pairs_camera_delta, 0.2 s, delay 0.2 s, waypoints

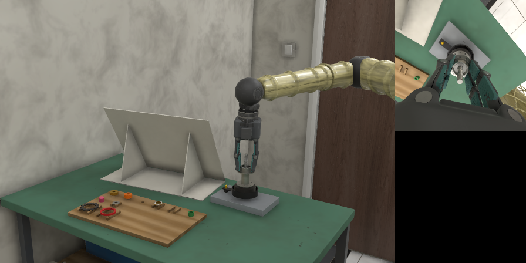R 155 102 1426, -1 96 27, 98 6 -18, 35. Base. Camera 614, 0 -96 -27

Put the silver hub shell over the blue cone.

position x=+0 y=+3 z=+1 rotation rx=+0.0 ry=+0.0 rz=+0.1 grip=-6 | base forward=+0 left=+0 turn_left=+0.0
